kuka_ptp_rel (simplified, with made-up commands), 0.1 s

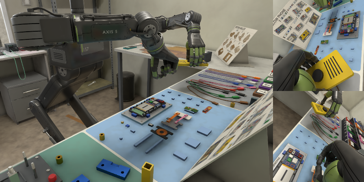R joints 101 39 -95 88 117 -59 -31, 515 -89 146, 0 0 -100, 25 97 0, 0, tips 17 39 105, 20 53 108, 7 44 70, -10 42 62, -21 40 56. L joints 89 56 -78 90 106 -68 -26, 525 230 145, -2 -1 -100, -53 85 0, 67, tips 15 -7 124, 21 -90 125, 4 -90 125, -13 -90 121, -27 -85 109. Torso joints 327. Base. Camera 784 -699 388, -48 78 -40, 85 52 1

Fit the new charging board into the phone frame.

R: PTP_REL {A1 -2.06, A2 -2.16, A3 0.39, A4 -3.12, A5 -0.34, A6 1.30, A7 -1.68}
R: GRIP(1.4)
R: SET_ring({ring_x 0.0, ring_y 0.0, ring_z 1.6})
R: SET_little({little_x -0.6, little_y -0.1, little_z 1.7})
L: GRIP(52.3)
